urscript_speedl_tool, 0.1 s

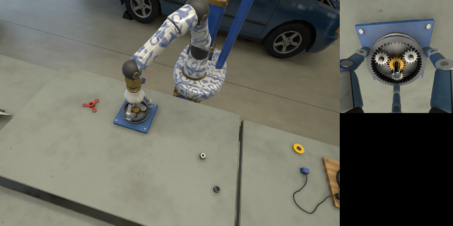R -95 713 499, 0 100 -1, 65 -1 -76, 124, tips 0 -70 147, 61 35 147, -61 36 147. Base. Camera 774, 9 82 56, 99 -11 0

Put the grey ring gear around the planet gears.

speedl(in_tool([0.000, -0.001, 0.021, 0.00, 0.00, 0.00]), a=5)
rq_move(58)
set_thumb([0.000, 0.000, 0.000])
set_index([0.000, 0.000, 0.000])
set_middle([0.000, 0.000, 0.000])
set_base([0.000, 0.000, 0.00])
